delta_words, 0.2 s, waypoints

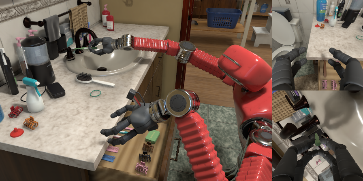R -264 472 1283, -91 24 35, 2 84 -54, 6, tips 18 -11 146, 18 11 147, -18 5 145, -18 -4 145. L -74 455 537, -81 53 23, 27 0 96, 62, tips 18 39 147, 18 -39 147, -18 -39 147, -18 39 147. Camera 1392, 0 52 86, 100 1 0

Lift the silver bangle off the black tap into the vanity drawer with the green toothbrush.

R down 5 near 1 tipaway 8 ccw 2 tipright 3 close 6t500530482i501455466m500462470r500539469 L right 0 open 1t500500500i500500500m500500500r500500500
